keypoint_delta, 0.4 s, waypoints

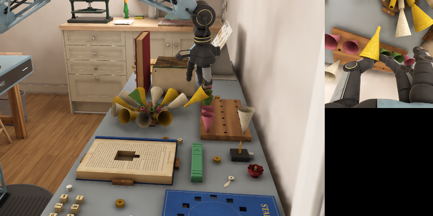R 156 416 1217, 7 99 14, -20 -12 97, 0, tips 0 -13 175, 30 100 175, 0 8 178, -30 97 176. Base. Camera 1379, 0 38 92, 100 0 0

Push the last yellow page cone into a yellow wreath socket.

R507560478426479575422464569t500506498i500500500m500489495r500499500 B500500500
